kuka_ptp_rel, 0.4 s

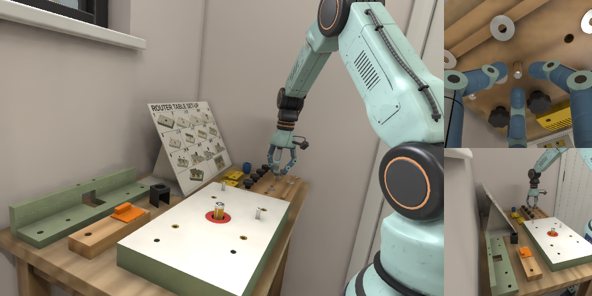R joints 60 28 99 13 48 -93, 237 -443 38, 0 0 -100, 91 41 0, 27, tips 0 -21 147, 19 11 146, -19 11 147. Torso joints 171. Base. Camera 167 481 312, 29 -93 -23, -94 -32 10

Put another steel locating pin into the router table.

PTP_REL {A1 -0.26, A2 1.57, A3 0.41, A4 0.40, A5 -1.97, A6 -0.35}
GRIP(27.3)
